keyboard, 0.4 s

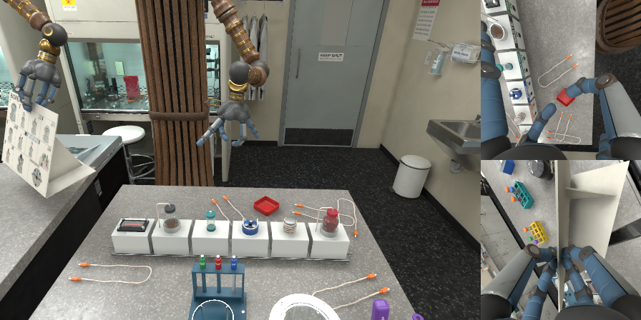R -775 343 1042, -33 86 -39, 92 38 5, 4, tips 0 -13 178, 11 0 178, 1 11 178, -11 -1 178. L -35 492 1071, -13 99 -7, -62 -2 78, 34, tips 0 27 163, 146 0 158, 0 -27 163, -146 0 157. Base. Camera 812, 1 47 88, 100 -2 0

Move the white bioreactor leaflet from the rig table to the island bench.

R> a77 f19 s19 k3 e15 j2 x4 ring -1 1 0
